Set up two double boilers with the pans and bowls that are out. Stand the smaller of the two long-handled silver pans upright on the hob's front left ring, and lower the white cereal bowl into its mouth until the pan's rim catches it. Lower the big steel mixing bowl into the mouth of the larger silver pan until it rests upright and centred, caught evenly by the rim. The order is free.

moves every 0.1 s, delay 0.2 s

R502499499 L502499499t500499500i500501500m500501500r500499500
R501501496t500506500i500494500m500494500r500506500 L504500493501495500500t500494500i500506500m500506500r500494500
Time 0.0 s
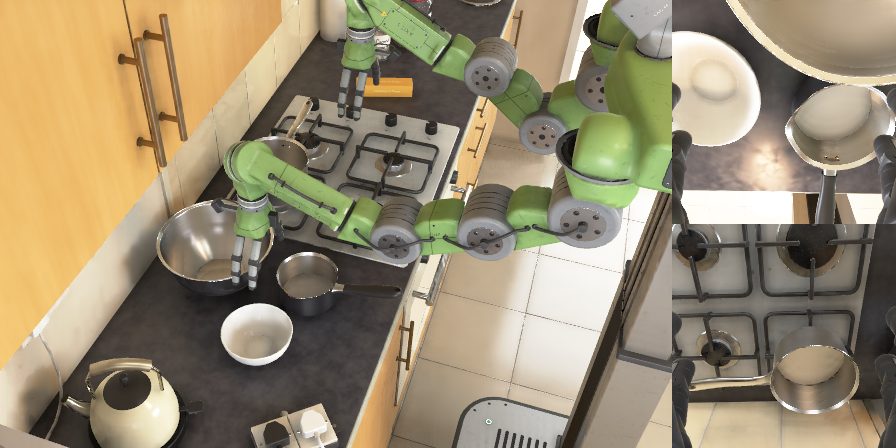C544 R508750617500600500468500405126t518426647i518574647m482574647r482426647e576714591 L455788525500600500532500595126t518574647i518426647m482426647r482574647e526745501

R501504490500500499500t500512500i500489500m500489500r500511500 L508501482501488501500t500488500i500512500m500512500r500488500
R501508482t500511500i500489500m500489500r500511500 L510502475502484501500t500489500i500511500m500511500r500489500
R500511474499500498500t500509499i500490499m500490499r500510499 L510503473502482500500t500491500i500511500m500511500r500489500
R499515467499500497500t500506500i500489500m500489500r500511500 L511503473502482500500t500494500i500511500m500511500r500489500
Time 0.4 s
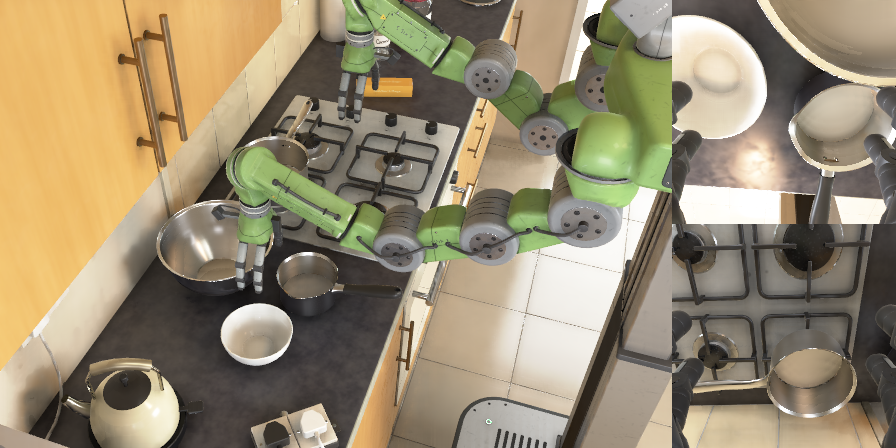C544 R508752613501600500468500405110t518437647i518563647m482563647r482437647e576716589 L457789519499600502517498598109t518563647i518437647m482437647r482563647e529751497

R499520462499501497500t500505500i500489500m500489500r500511500 L510503473502482500500t500495500i500511500m500511500r500489500
R499522458498501497500t500505500i500488500m500488500r500512500 L510503474502482500500t500495500i500511500m500511500r500489500
R498523455498501497500t500507500i500489500m500489500r500511500 L510503475502483500500t500493500i500511500m500511500r500489500
R498523454498500496500t500508500i500489500m500489500r500511500 L510503475501483500500t500492500i500511500m500511500r500489500
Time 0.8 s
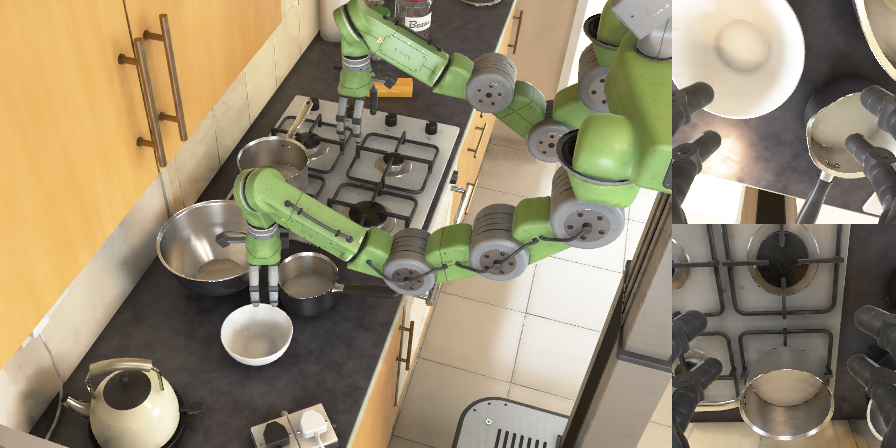C544 R507760597506600498467500405089t518445647i518550647m482550647r482450647e576721583 L461791508497600505490495599089t518555647i518450647m482450647r482550647e533758491

R499524453498500496500t500508500i500488500m500488500r500512500 L510503474501482500500t500492500i500512500m500512500r500488500
R499523454498501497500t500509500i500495500m500495500r500505500 L511503474502482500500t500491500i500512500m500512500r500488500
R498523454498501497500t500509500i500495500m500495500r500505500 L511503475502483500500t500491500i500512500m500512500r500488500
R498523454498500497500t500509500i500497500m500497500r500503500 L510503476502483500500t500492500i500511500m500511500r500489500
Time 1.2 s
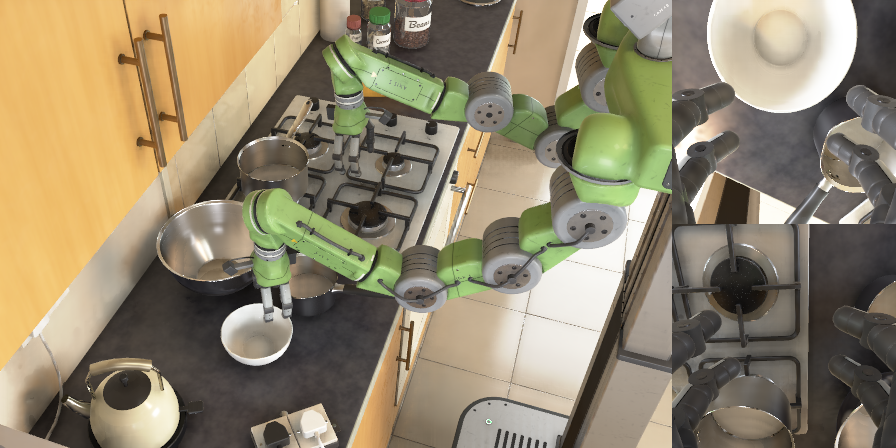C544 R506770576511599496466500406066t518455647i518537647m482537647r482463647e574728574 L464793497495600507464492593064t518545647i518464647m482464647r482536647e538762484

R498524454498500497500t500503500i500494499m500494499r500506499e490513482 L509504477502483500500t500489500i500506500m500506500r500494500
R499524455498500497500t500513498i500478495m500478495r500523495e490510481 L507507481501484500500t500488500i500504500m500504500r500496500
R498523455498501497500t500504500i500499500m500499500r500501500e489511481 L506510488501486500500t500498499i500503499m500503499r500497499e507506494
R498523455498501497500t500501500i500506501m500506501r500494501e488510481 L504513494501489500500t500492498i500515496m500515496r500485496e504502498
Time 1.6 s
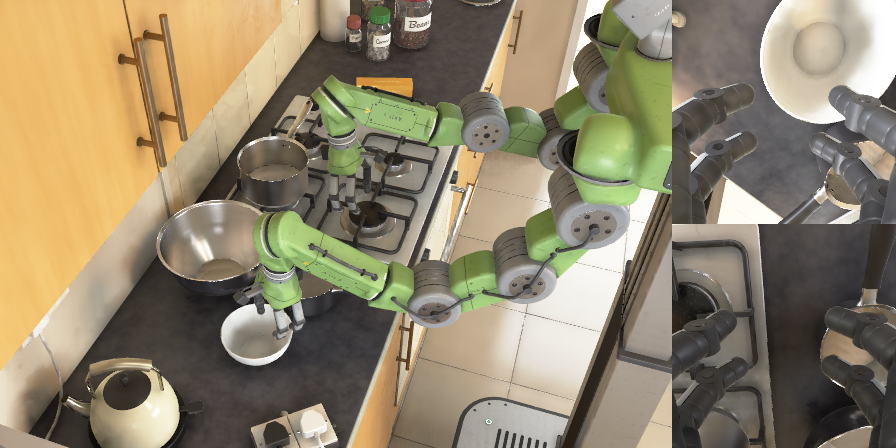C544 R504781556517598494466500406047t518465646i518528645m482528645r482472646e570733566 L468795487493599508441489580042t518531647i518474647m482474647r482526647e542766479

R498522455498501497500e493504490 L503514498501491500500t500496500i500501500m500501500r500499500e505507499
R500525458498500497500 L503514499501492500500i500497501m500497501r500503501
R500524463498500498500 L502510500500494500500t500499501
R502522475e494520488 L501505501500497500500e500500501
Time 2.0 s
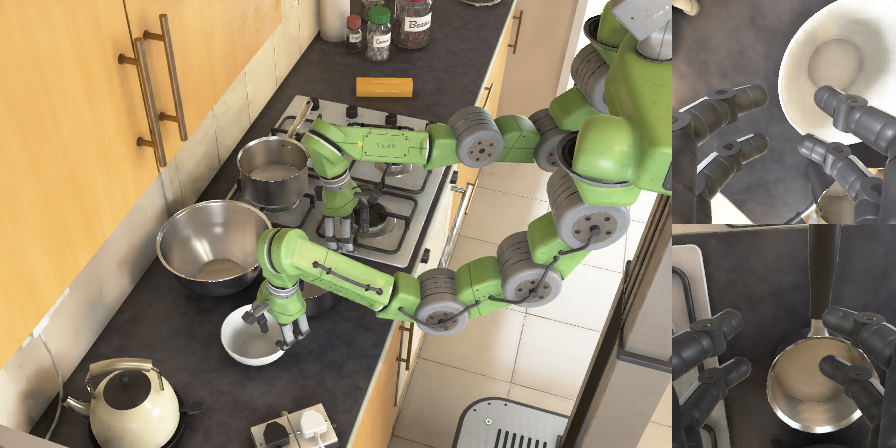C544 R504792536523597492465501406051t518466646i518534646m482534646r482467646e565736557 L469802485492599509430488570031t518526647i518478646m482478646r482521646e545770478

R504521488 L502502501500499501500
R505514497 Li500499500m500499500r500501500
R504505500
R502500501500500500500 L501498501500500500500
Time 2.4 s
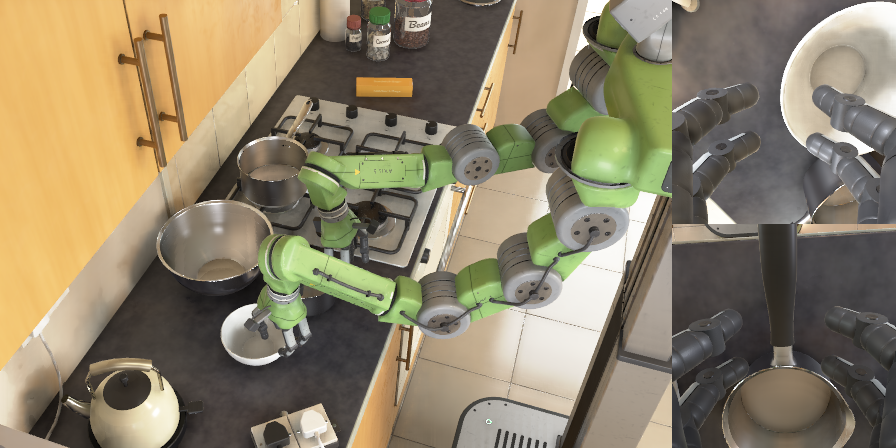C544 R504801528524597491465500406052t518466646i518534646m482534646r482466646e565743554 L468804485491599509428488568034t518525647i518476647m482476647r482524647e546770478

hold
L501499500
hold
hold
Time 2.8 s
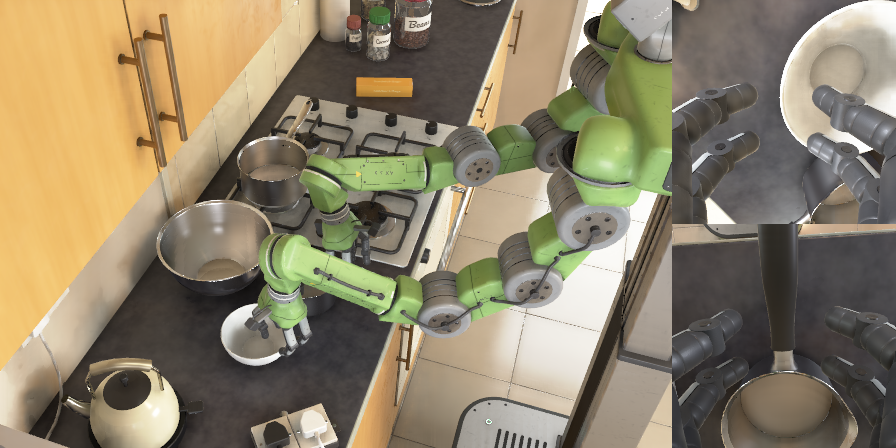C544 R504801528524597492465501406052t518466646i518534646m482534646r482466646e564743554 L468803485491599509428488568034t518525647i518475647m482475647r482525647e546770478

hold
R504498502 L504497502
hold
hold
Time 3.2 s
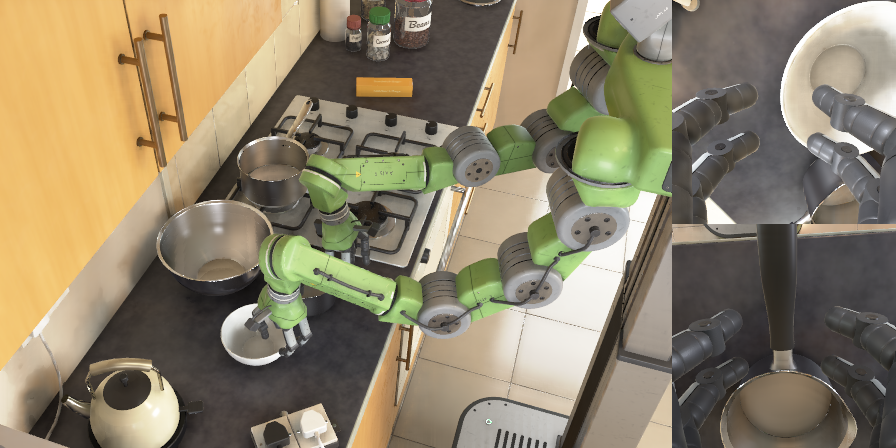C544 R505801529524597491465500406052t518466646i518534646m482534646r482466646e565743554 L469803485491599509428488568034t518525647i518475647m482475647r482525647e546770479

R502499501
hold
hold
R502500506499495500500 L502498500
R503501512499488500500
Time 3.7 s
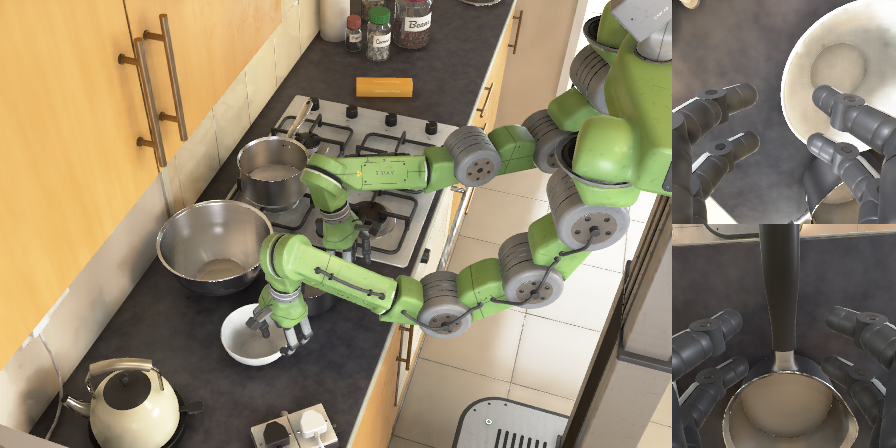C544 R505801529524597492465500406052t518466646i518534646m482534646r482466646e565743554 L469803485491599509428488568034t518525647i518475647m482475647r482525647e546770479

R504501514500486500500
R504501512500488501500
R503500507500493501500
R502500503
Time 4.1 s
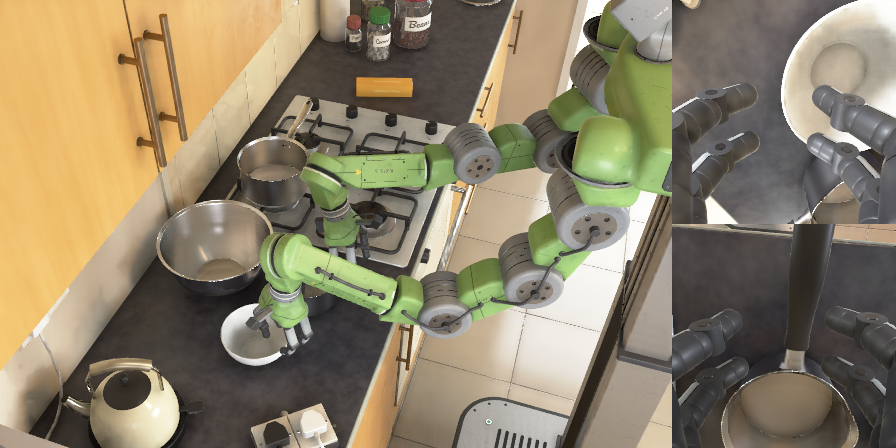C544 R506802534525597495483499402052t518466646i518534646m482534646r482466646e565742555 L469803485491599509428488568034t518525647i518475647m482475647r482525647e546770479

hold
hold
R504509500t500501500i500499500m500499500r500501500 L499510503t500498500i500501500m500501500r500499500
R507519499500500499500t500505500i500495500m500495500r500505500 L497521505t500494500i500505500m500505500r500495500
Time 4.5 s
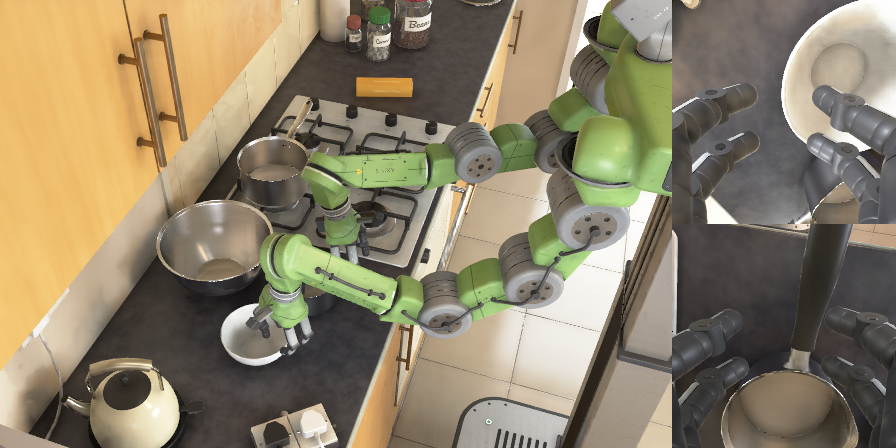C544 R506802534525597496484500401052t518466646i518534646m482534646r482466646e565742555 L469803485491599509428488568034t518525647i518475647m482475647r482525647e546770478

R508522499 L497523504
R506518500t500505500i500495500m500495500r500505500 L499520503t500494500i500505500m500505500r500495500
R506515500t500505500i500495500m500495500r500505500 L500517502t500494500i500505500m500505500r500495500
R506512501t500505500i500495500m500495500r500505500 L501514502t500494500i500505500m500505500r500495500
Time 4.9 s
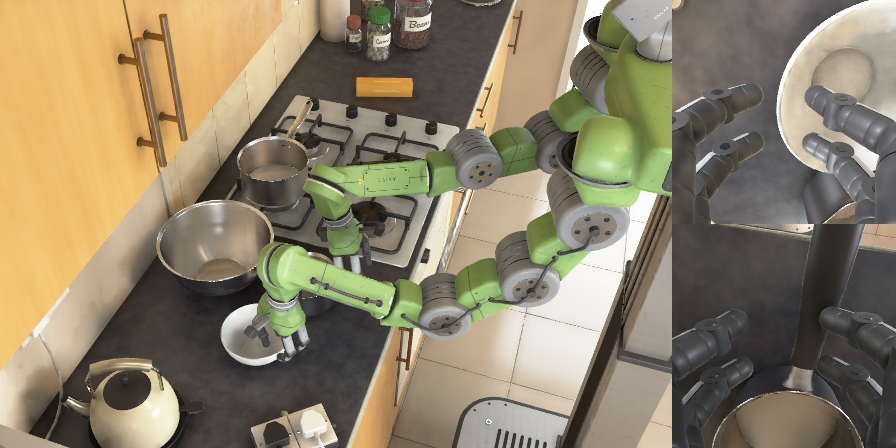C544 R508810534526596496485500401042t518471646i518530646m482530647r482471647e567748555 L467813486492599509428488568023t518519647i518480647m482480647r482520647e547773479

R506510501t500505500i500495500m500495500r500505500 L501510502t500494500i500505500m500505500r500495500
R504507501t500505500i500495500m500500501r500505500 L501507502t500494500i500505500m500505500r500495500
R502504501t500505500i500495500m500501500r500505500 Lt500495500i500505500m500505500r500495500
Rt500505500i500495500r500505500 Lt500494500i500505500m500505500r500495500
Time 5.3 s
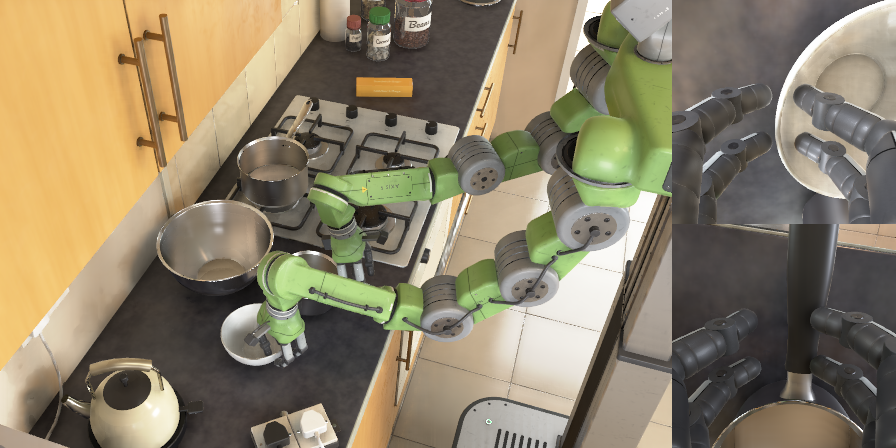C544 R509815534526596496485500401030t518478646i518524646m482526647r482476647e568751555 L467818487491599509428488568010t518511647i518486647m482486647r482514647e548774479

Rt500499500i500501500r500505500 L501499500499500500500t500500499i500505500m500505500r500495500
Ri500502500r500505500 Lt500501499i500505500m500505500r500495500
Rr500505500 Li500506500m500506500r500494500
Rr500505500 Lt500494498i500507497m500508497r500492497
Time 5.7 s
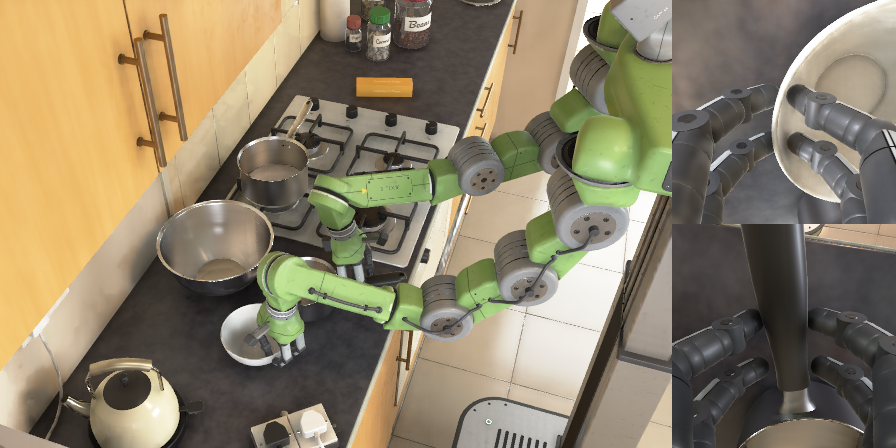C544 R509815534526596496484500401028t518479647i518523647m482527647r482482647e568751555 L467818487491599508428488568003t518510647i518491647m482490647r482510647e548774479

Rr500505500 Lt500482492i500523487m500524487r500475486
Rr500505500 Lt500473484i500536474m500536474r500462473
Rt500506499i500491498m500491498r500508497 Lt500471481i500541468m500540469r500459468
Rt500518493i500474489m500474490r500524487 Lt500472482m500541468r500460469
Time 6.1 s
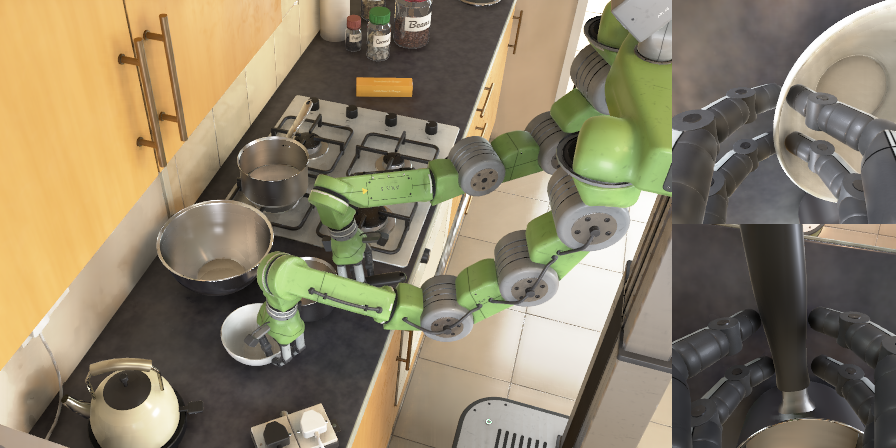C544 R509815534526596496484500401030t518478647i518524647m482527647r482487647e568751556 L467818487492599508428489568000t518507646i518492647m482492647r482508647e548774479

Rt500527487i500460479m500461481r500536476
Rt500527485i500459476m500460478r500539472 Li500540469m500541469
Rt500526486
Ri500460477m500461479
Rr500538473 L501497500
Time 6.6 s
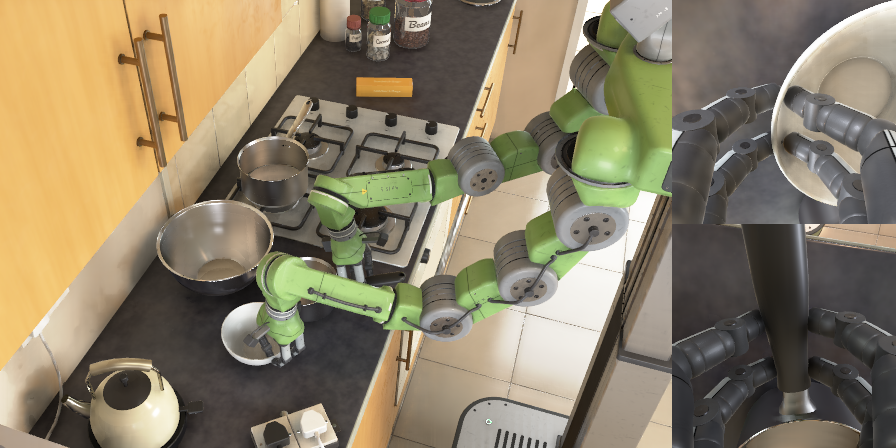C544 R509816534526596496485500401021t518483645i518520646m482522645r482489645e568751555 L467818487492599508428489568000t518507645i518492647m482492647r482508647e548774479

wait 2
L502497501
R504492501
R506481501
R508469506500498501500
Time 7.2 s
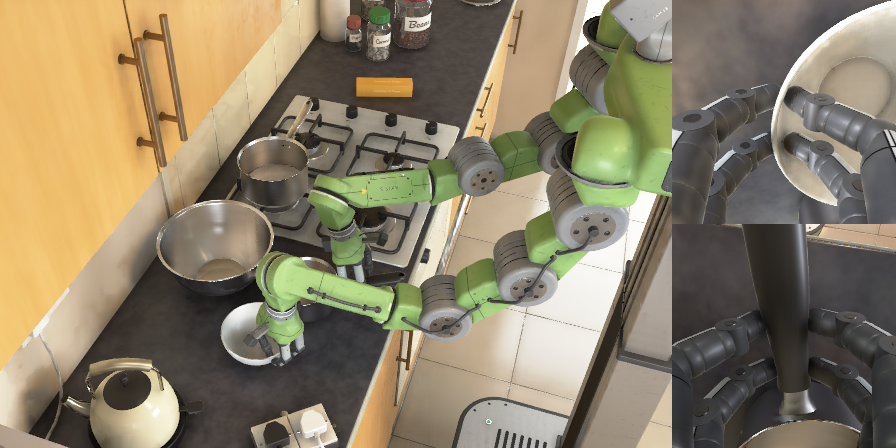C544 R509815534526596496485500401021t518483645i518520645m482522645r482489646e569751556 L467818487492599507428489568000t518507645i518492647m482492647r482508647e547774480

R508459515501495501500
R510459527501492501500
R511468539500488501500
R514481548500486501500
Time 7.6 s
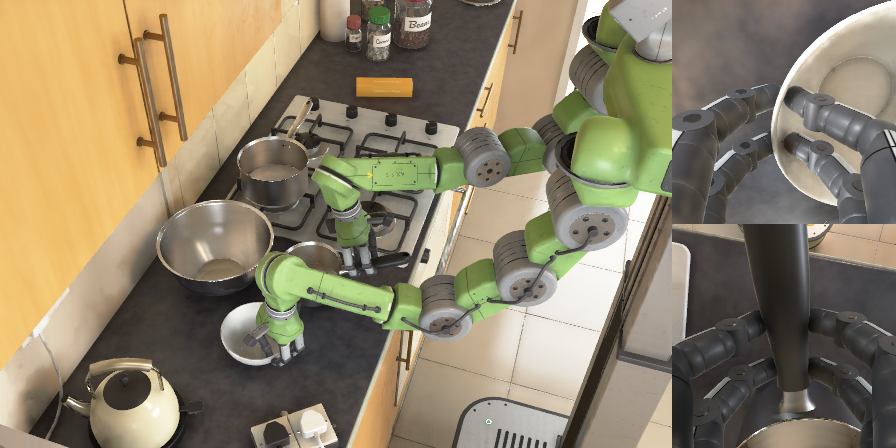C544 R512800540526597498491500400021t518484645i518520645m482522645r482489646e572743558 L467818487492599508428489568000t518507645i518492647m482492647r482508647e547774480

R517492552500485501500
R518497553500484500500
R519498552501484500500e517502517 Le499498500
R519498552501485501500e518506516
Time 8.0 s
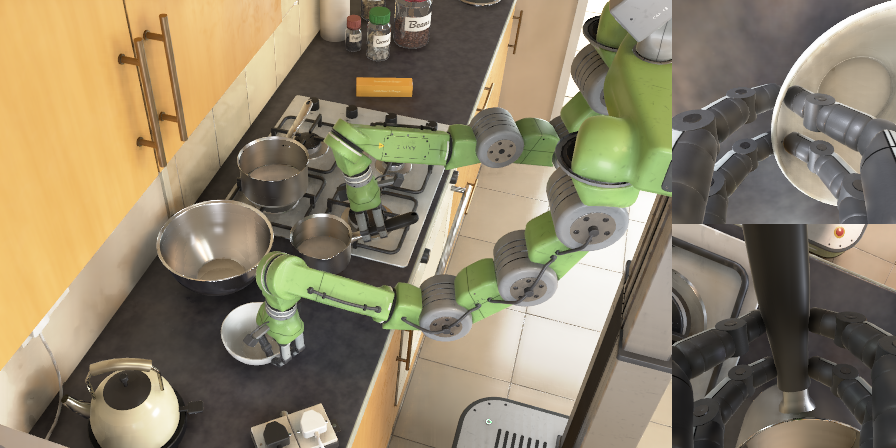C544 R518796562525597503513499401021t518484645i518520645m482522645r482489646e580739567 L467818487492599507428489568000t518507645i518492647m482492647r482508647e547774479

R519499552500485501500e518507516
R519499552500484501500e517507515
R519499552501484501500e517510515 Le499500500
R519498553500485501500e515511514 Le499498500
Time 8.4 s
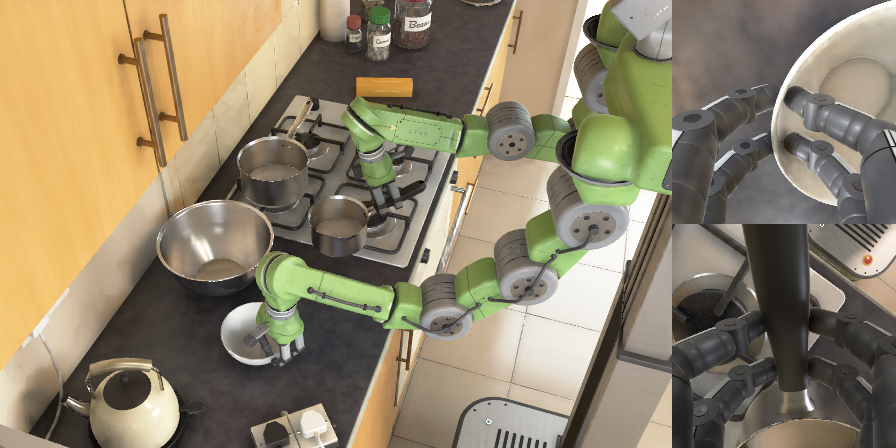C544 R526796584523597508535499406021t518484645i518520645m482522645r482489646e589742574 L467818487492599507428489568000t518507645i518492647m482492647r482508647e547773479

R519498553500485501500e514511514 Le499497500
R518499550500485502500e513510513
R517499547500486502500e510512512 Le499500500
R515498539500488501500
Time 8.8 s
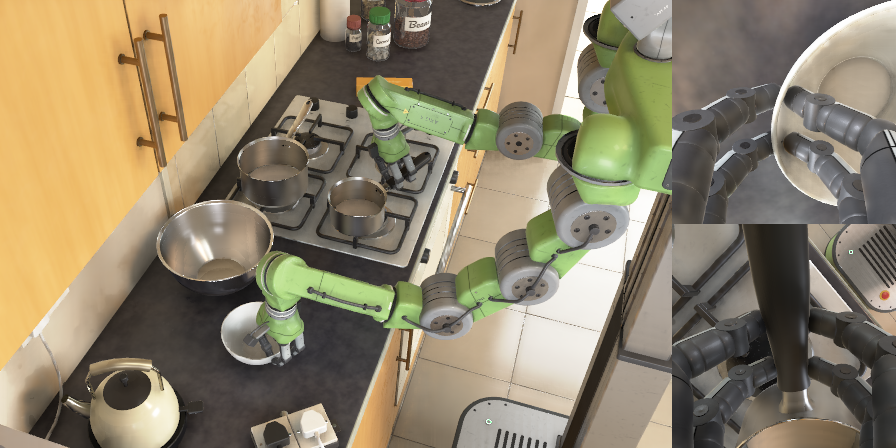C544 R533796606520597513555500417021t518484645i518520645m482522645r482489646e595746580 L467818487492599507428489568000t518507645i518492647m482492647r482508647e548773479

R511498529500491501500
R507499518500494501500
R504498507
hold
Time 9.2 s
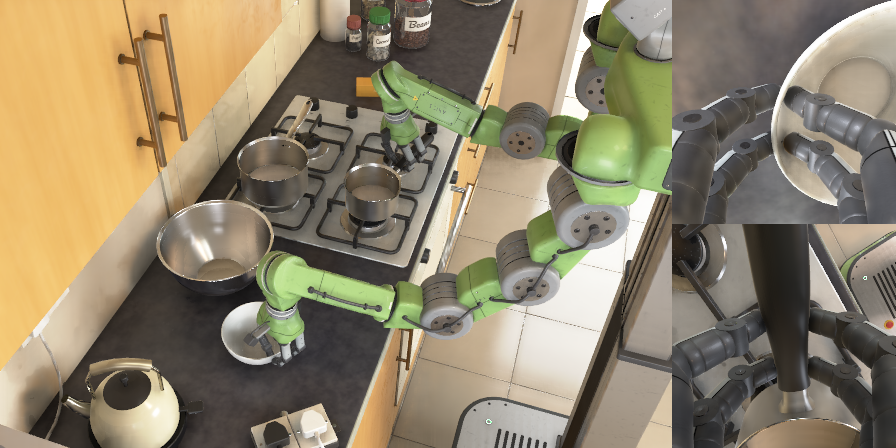C544 R537796620518597516566500425021t518484645i518520645m482522645r482489646e598749583 L467818487492599507428489568000t518507645i518492647m482492647r482508647e548773479

hold
hold
hold
hold
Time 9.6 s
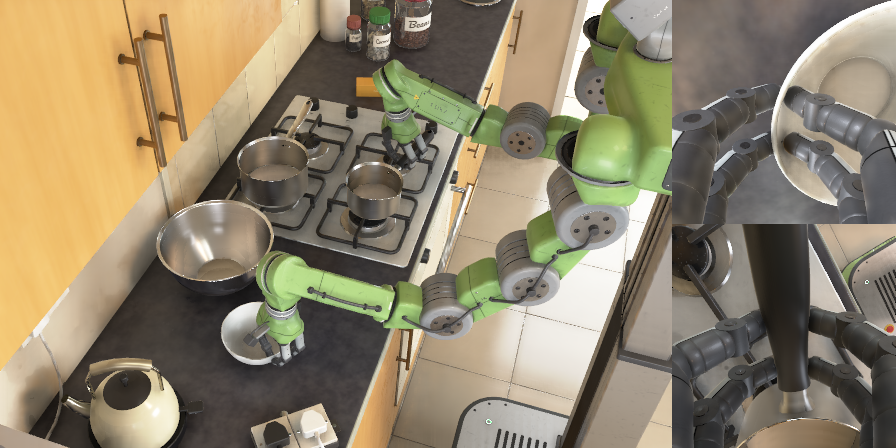C544 R537796620518597516567501425021t518484645i518520645m482522645r482489646e598749583 L467818487492599507428489568000t518507645i518492647m482492647r482508647e548773479

R501499499
hold
R501498499499500502500t500524488m500461478
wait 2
R499504504498500501500
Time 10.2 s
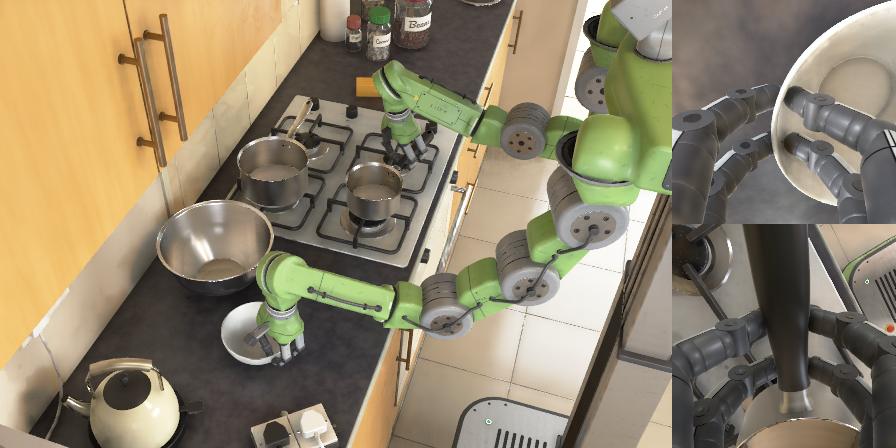C544 R537797620517597516567501425021t518484645i518520645m482522645r482489646e598749583 L467818487492599507428489568000t518507645i518492647m482492647r482508647e548773479

R495510508
R495512508
R498510505499500501500
R500508502
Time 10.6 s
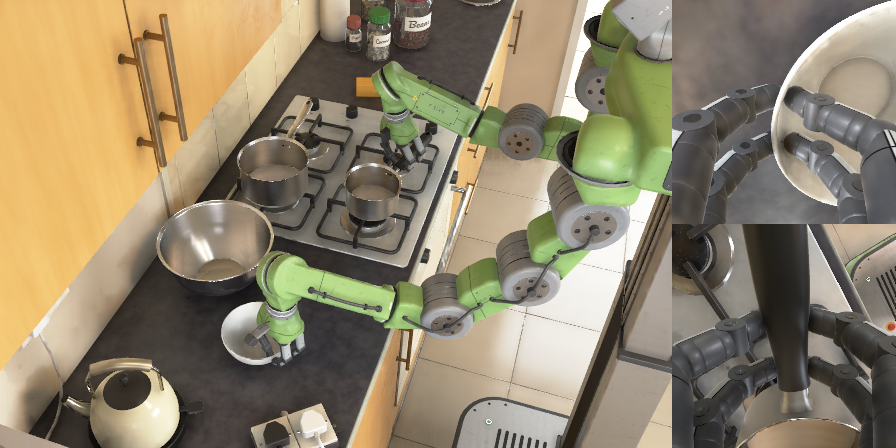C544 R535800622517597515567500425021t518484645i518520645m482522645r482489646e596751584 L467818487492599507428489568000t518507645i518492647m482492647r482508647e548773479

R502505500
hold
hold
hold
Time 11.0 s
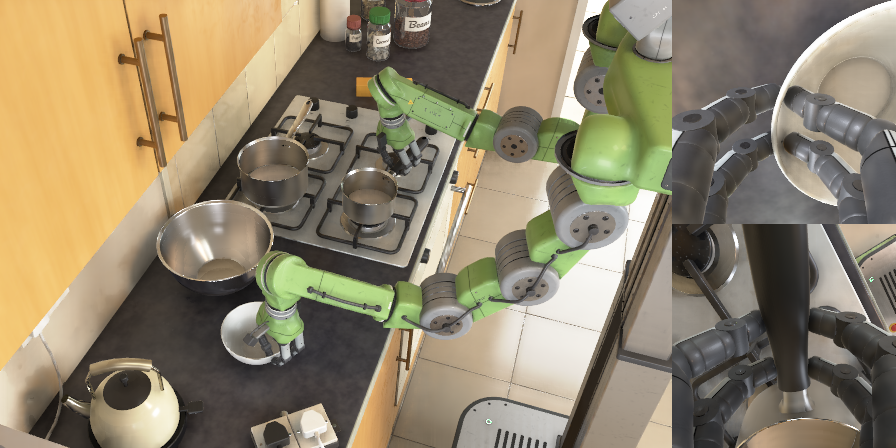C544 R535804623517597515567500425021t518483645i518520645m482522645r482489646e596753585 L467818487492599507428489568000t518507645i518492647m482492647r482508647e548773479

hold
R501500500500500500500t500519492i500468485m500469486r500531482 L502487502
Rt500507497i500488496m500489496r500511495 L505474505
Rt500499500i500500501m500501500r500499500 L509463511501499501500
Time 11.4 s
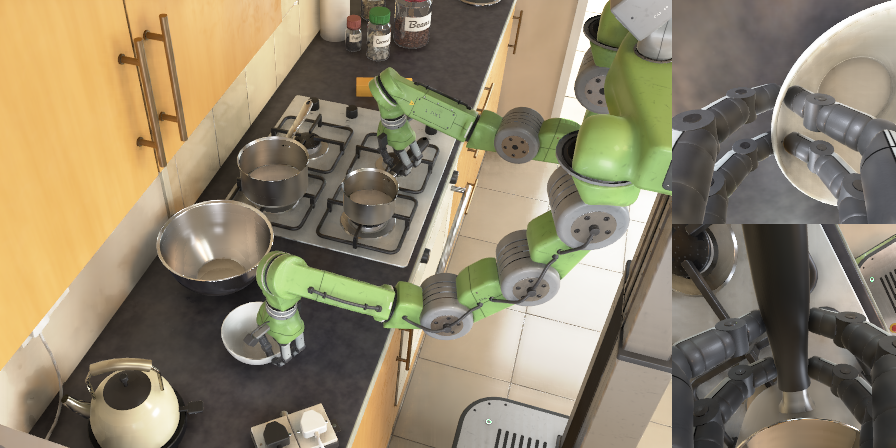C544 R535804623517597515567500425021t518483645i518520645m482522645r482489646e596753584 L467818487492599507428489568000t518507645i518492647m482492647r482508647e547773480

Ri500501500m500501500r500499500 L514457517501498500500
Rt500499500i500502500m500501500r500499500 L518455522500496500500
Rt500499500m500502500r500499500 L523457526500495500500
Rt500494500i500505500m500505500r500493500 L526459529501495499500
